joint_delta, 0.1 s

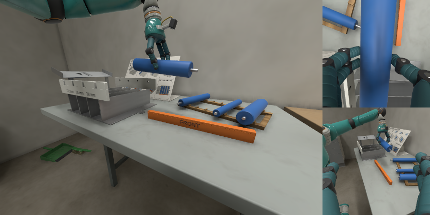R joints 37 41 50 139 124 -82 73, 329 -207 1064, 26 96 -7, 97 -26 4, 126, tips 0 -75 146, 12 74 147, -12 74 147. L joints 103 84 -52 95 105 -98 42, 532 305 947, 3 -17 -98, -100 -5 -2, 44, tips 0 30 145, 12 -31 147, -12 -31 146. Torso joints 353. Base. Head 34 17. Camera 168 53 918, 79 54 -30, 56 -83 0

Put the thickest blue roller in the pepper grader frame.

L490523508442527413294486t500462483i500533488m500532488 B500500500
